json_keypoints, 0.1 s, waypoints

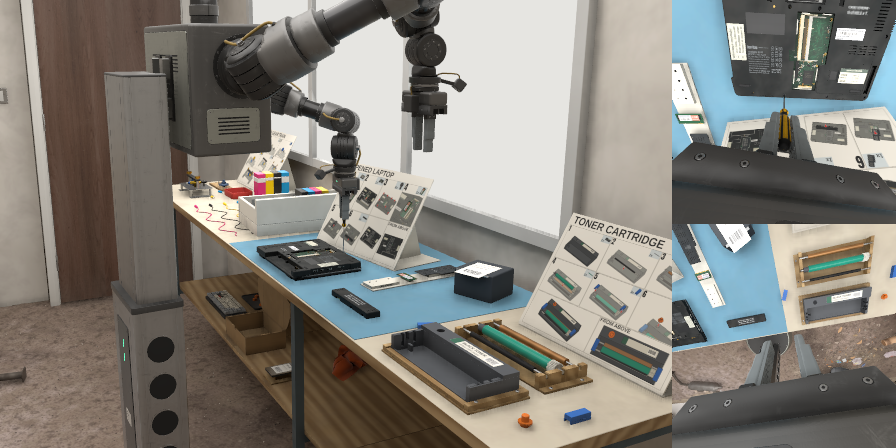R 449 -290 1241, 0 0 -100, -1 -100 0, 30. L 566 271 954, 0 0 -100, 23 97 0, 14. Base. Camera -498 -1609 1457, 47 85 -24, 88 -48 0
{"right": {"points": [449.1, -290.3, 1361.5, 449.3, -265.4, 1241.4, 449.0, -315.3, 1241.5]}, "left": {"points": [565.6, 271.0, 1074.3, 569.5, 287.5, 954.3, 561.8, 254.8, 954.3]}, "base": [0.0, 0.0, 0.000]}

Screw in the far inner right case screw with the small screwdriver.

{"right": {"points": [450.2, -290.9, 1361.4, 449.8, -266.3, 1241.3, 449.1, -316.2, 1241.4]}, "left": {"points": [565.0, 269.0, 1070.3, 569.9, 277.8, 950.3, 560.0, 260.4, 950.3]}, "base": [0.0, 0.0, -0.001]}
